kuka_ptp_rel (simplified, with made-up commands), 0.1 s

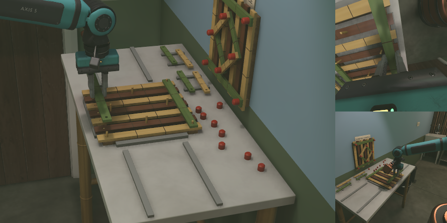R joints 4 8 101 0 71 -74, 719 -51 84, 0 0 -100, -94 35 0, 23. Camera 55 -1249 853, 52 68 -52, 81 -58 4

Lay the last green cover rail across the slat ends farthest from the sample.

GRIP(0.0)
